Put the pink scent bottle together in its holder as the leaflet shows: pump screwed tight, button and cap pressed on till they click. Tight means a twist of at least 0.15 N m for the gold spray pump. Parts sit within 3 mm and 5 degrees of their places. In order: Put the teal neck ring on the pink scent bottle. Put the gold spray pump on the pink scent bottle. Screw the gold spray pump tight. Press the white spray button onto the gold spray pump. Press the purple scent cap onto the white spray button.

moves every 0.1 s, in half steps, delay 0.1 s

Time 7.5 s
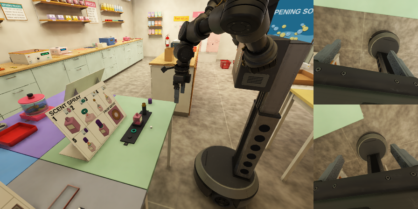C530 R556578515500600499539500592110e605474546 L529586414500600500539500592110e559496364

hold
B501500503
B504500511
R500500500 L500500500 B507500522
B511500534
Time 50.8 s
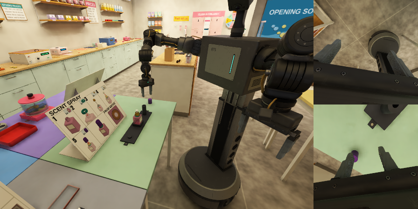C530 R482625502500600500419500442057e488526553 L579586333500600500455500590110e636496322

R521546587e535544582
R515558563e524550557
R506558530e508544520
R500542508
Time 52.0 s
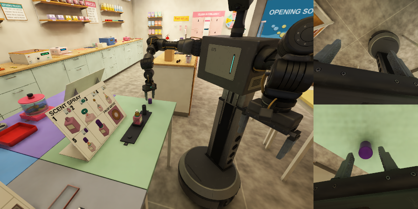C530 R486645518500600500419500442057e494542568 L579586332500600500455500590110e636496322

R500530502
R500512500
hold
hold
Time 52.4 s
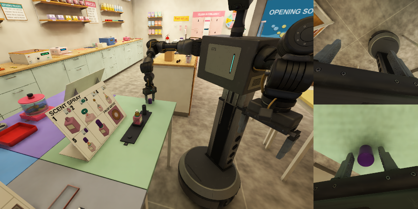C530 R486649519500600500419500442057e494546568 L579586333500600500455500590110e636496322

hold
hold
R500500502500500500460
R500500500500500500460
R500500500500500500460
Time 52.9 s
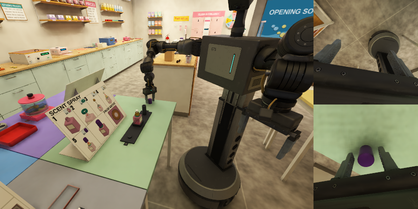C530 R486649519500600500419500442052e494546568 L579586333500600500455500590110e636496322

R500500500500500500462
R500500500
hold
R500494498
R497476495
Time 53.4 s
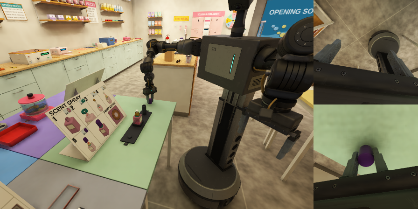C530 R485649519500600500419500442033e494546568 L579586333500600500455500590110e636496322

R489456483
R473450455
R457452427
R448456411
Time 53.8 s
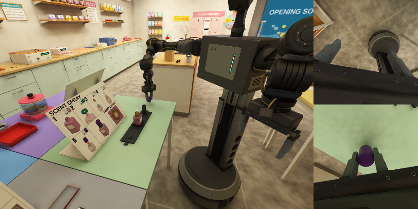C530 R483642514500600500419500442033e492542566 L579586333500600500455500590110e636496322

R449458409e467474411
R452458405e471470411
R458456404e476472406
R467456402e481472410
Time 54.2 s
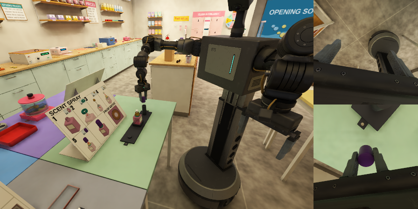C530 R472633495500600500419500442033e485537548 L579586332500600500455500590110e636496322

R475458400
R484458398
R493456396e498468399
R501458396e505460395
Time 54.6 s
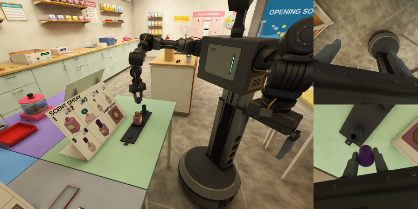C530 R467624474500600500419500442033e482531528 L579586333500600500455500590110e636496322

R505458397e512462402
R509460395
R507468403
R505498431
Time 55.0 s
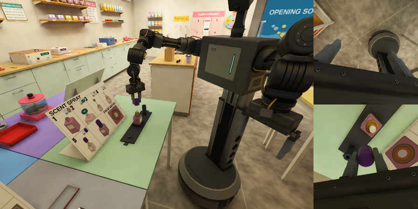C530 R467615452500600500419500442033e484524506 L579586333500600500455500590110e636496322

R502524464
R501524488
hold
hold
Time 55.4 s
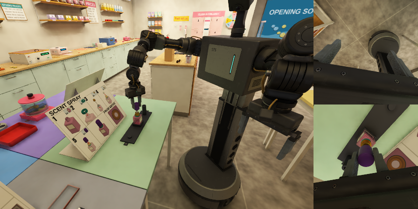C530 R468617442500600500419500442033e486526496 L579586332500600500455500590110e636496322

R502498500
hold
hold
R500508500
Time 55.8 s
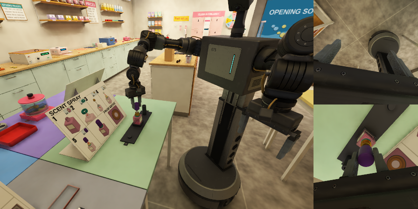C530 R468617442500600500419500442033e486526497 L579586333500600500455500590110e636496322

R500522500
R500534500
R500540500
R500536500
